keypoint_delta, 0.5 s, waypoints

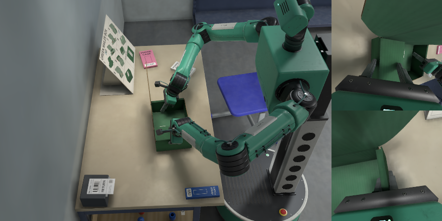R -56 1419 1322, -42 90 -4, -10 0 100, 13. L -11 1343 1074, -26 85 46, 2 -47 88, 61. Base. Camera 1441, -2 74 68, 100 3 0

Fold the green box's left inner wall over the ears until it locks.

R502512502492496504493496495 L497520568461556383481479374 B500500500
